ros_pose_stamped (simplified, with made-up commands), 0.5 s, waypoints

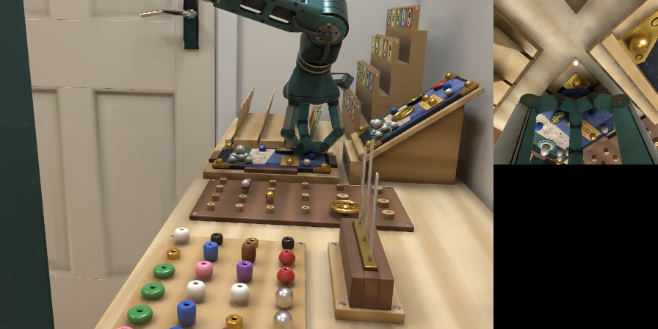R 390 -6 16, 1 0 -100, -30 -95 0, 0, tips 0 -6 135, 6 4 135, -6 3 135. Base. Camera -110 -777 248, 42 86 -27, 90 -44 2
pose: {position: {x: 0.3902, y: -0.0056, z: 0.0157}, orientation: {x: -0.989, y: 0.151, z: -0.004, w: 0.001}}
gripper: {position: 0.0000}
thumb: {thumb_x: 0.0000, thumb_y: -0.0064, thumb_z: 0.1346}
index: {index_x: 0.0063, index_y: 0.0036, index_z: 0.1348}
middle: {middle_x: -0.0056, middle_y: 0.0032, middle_z: 0.1351}
base: {forward: 0.0000, left: 0.0000, turn_left: 0.000}

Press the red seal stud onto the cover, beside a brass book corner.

pose: {position: {x: 0.3898, y: -0.0067, z: 0.0246}, orientation: {x: -0.991, y: 0.134, z: 0.001, w: -0.001}}
gripper: {position: 0.0281}
thumb: {thumb_x: 0.0000, thumb_y: 0.0135, thumb_z: 0.1158}
index: {index_x: -0.0203, index_y: -0.0114, index_z: 0.1036}
middle: {middle_x: 0.0220, middle_y: -0.0128, middle_z: 0.1029}
base: {forward: 0.0001, left: 0.0000, turn_left: 0.000}
